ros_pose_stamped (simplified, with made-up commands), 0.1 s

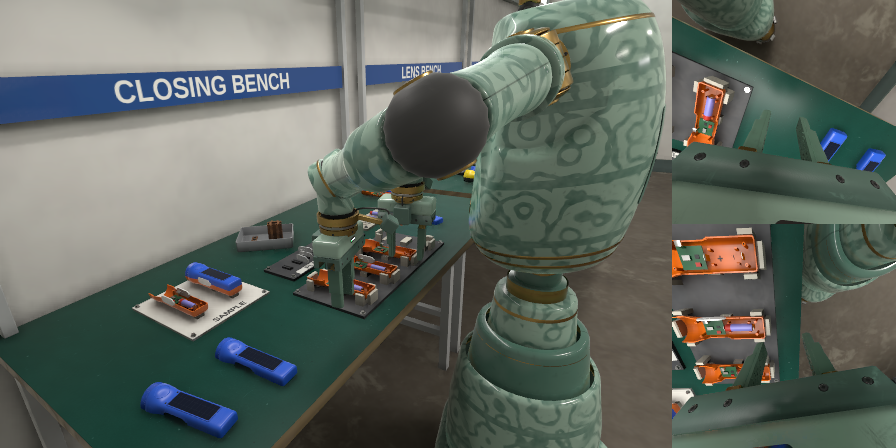R 265 149 88, 1 1 -100, -100 0 -1, 50. L 326 354 89, -1 0 -100, 0 100 0, 37. Base. Camera 69 922 452, 39 -85 -35, -91 -40 -5
right_pose: {position: {x: 0.2654, y: 0.1487, z: 0.0882}, orientation: {x: -0.706, y: 0.709, z: 0.001, w: 0.005}}
right_gripper: {position: 0.0502}
left_pose: {position: {x: 0.3259, y: 0.3540, z: 0.0893}, orientation: {x: 0.000, y: -1.000, z: -0.001, w: 0.005}}
left_gripper: {position: 0.0370}
base: {forward: 0.0000, left: 0.0000, turn_left: 0.000}

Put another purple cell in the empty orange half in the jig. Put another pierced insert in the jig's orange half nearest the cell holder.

right_pose: {position: {x: 0.2659, y: 0.1486, z: 0.0880}, orientation: {x: -0.705, y: 0.709, z: 0.001, w: 0.005}}
left_pose: {position: {x: 0.3264, y: 0.3537, z: 0.0892}, orientation: {x: -0.001, y: -1.000, z: -0.002, w: 0.005}}
base: {forward: -0.0073, left: -0.0484, turn_left: 0.066}
